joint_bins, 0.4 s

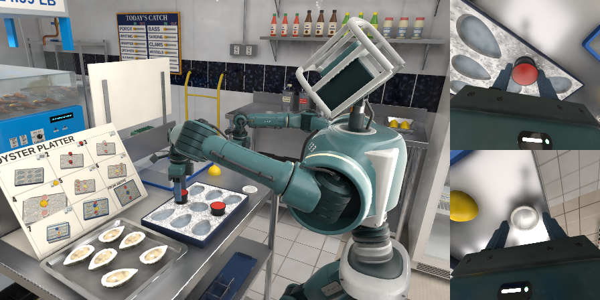R joints 83 54 -84 82 -94 90 -142, 520 -346 23, -1 0 -100, -18 -98 0, 70. L joints 109 12 -120 70 -62 74 -112, 546 70 55, -1 0 -100, 34 -94 -1, 51. Torso joints 358. Base. Camera -37 861 576, 43 -83 -34, -88 -47 2

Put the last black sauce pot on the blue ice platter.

125 128 127 128 127 125 128 161 125 128 127 127 127 127 128 154 128 128 128 128
